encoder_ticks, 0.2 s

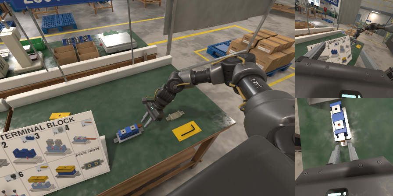R joints 76 49 -107 95 -38 13 -133, 503 -233 874, 2 57 -82, 100 -3 0, 26. L joints -17 61 40 112 -59 46 -121, 408 409 1172, 43 -90 -10, -90 -44 4, 110. Torso joints 811. Head -29 46. Camera 121 -38 1509, 61 -33 -72, -48 -88 0
2911,2602,834,3127,1614,2193,534,26,1856,2737,2509,3322,1376,2567,669,110,811,1722,2569

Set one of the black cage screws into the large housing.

2912,2603,834,3128,1614,2194,535,7,1856,2737,2509,3322,1376,2567,669,110,811,1724,2568
